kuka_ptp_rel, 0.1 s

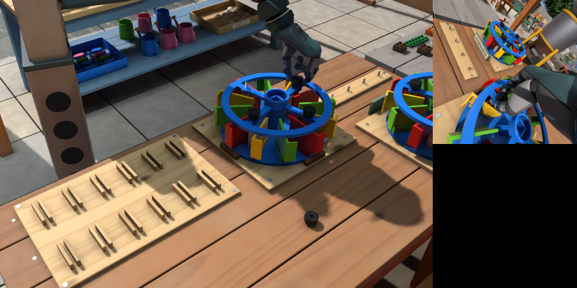R joints 46 44 113 -12 0, 446 -377 110, -3 3 -100, 70 -72 -4, 12, tips 15 27 124, 15 62 125, 7 45 63. Torso joints 724. Base. Camera -53 -1188 680, 26 72 -64, 94 -34 0

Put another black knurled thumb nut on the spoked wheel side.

GRIP(11.9)
SET_thumb({thumb_x -1.2, thumb_y -14.6, thumb_z 3.4})
SET_index({index_x -2.0, index_y 13.8, index_z 3.8})
